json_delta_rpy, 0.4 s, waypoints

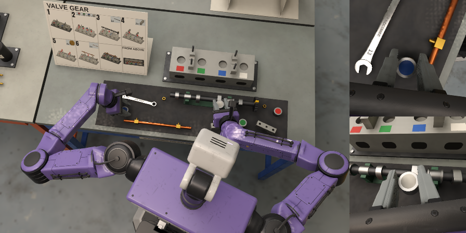R 467 61 115, 67 47 -57, 57 -82 0, 33. L 294 408 31, 19 -34 -92, -87 -50 0, 33. Base. Camera -54 6 1448, 28 14 -95, 45 -89 0

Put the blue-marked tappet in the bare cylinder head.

{"right": {"position": {"x": 164.8, "y": -29.8, "z": 62.3}, "rotation": {"roll": 0.1, "pitch": -0.1, "yaw": -6.9}, "grip": 0.01}, "left": {"position": {"x": 0.2, "y": 0.3, "z": 0.0}, "rotation": {"roll": 0.1, "pitch": -0.1, "yaw": 0.0}, "grip": 0.25}}
